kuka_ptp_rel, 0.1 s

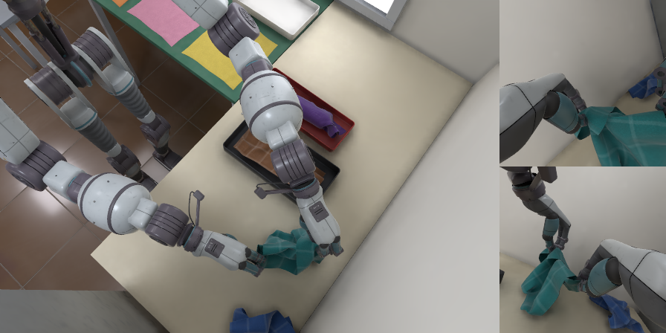R joints 16 9 -14 98 7 -29 17, 752 -91 118, 58 26 -77, 80 1 60, 0, tips 19 48 154, 29 62 155, 6 61 155. L joints 45 19 -41 81 18 -46 23, 854 39 142, 33 -11 -94, -89 28 -35, 0, tips 22 -49 152, 29 -69 154, 6 -69 153. Torso joints 569. Base. Camera 784 -165 1047, -21 27 -94, 78 63 0

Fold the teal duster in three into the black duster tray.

R: PTP_REL {A1 0.10, A2 -0.13, A3 -0.05, A4 -0.46, A5 -0.08, A6 0.34, A7 -0.04}
R: GRIP(0.3)
L: PTP_REL {A1 0.13, A2 -0.08, A3 -0.27, A4 -1.10, A5 0.58, A6 0.75, A7 -0.62}
